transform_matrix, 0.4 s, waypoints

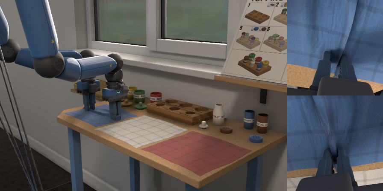R 454 -144 13, 0 0 -100, 100 -1 0, 12. L 456 44 13, 0 0 -100, -100 1 0, 18. Base. Camera -384 -1199 447, 67 70 -25, 72 -69 -1
right matrix: 0.013 1.000 0.000 0.454 1.000 -0.013 -0.004 -0.144 -0.004 0.000 -1.000 0.013; gripper: 0.012
left matrix: -0.012 -1.000 0.003 0.456 -1.000 0.012 0.000 0.044 0.000 -0.003 -1.000 0.013; gripper: 0.018
base: 0.000 0.000 0.000

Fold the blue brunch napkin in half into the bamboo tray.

right matrix: 0.013 1.000 0.003 0.454 1.000 -0.013 -0.004 -0.144 -0.004 0.003 -1.000 0.009; gripper: 0.014
left matrix: -0.012 -1.000 0.005 0.457 -1.000 0.012 0.000 0.044 0.000 -0.005 -1.000 0.010; gripper: 0.012
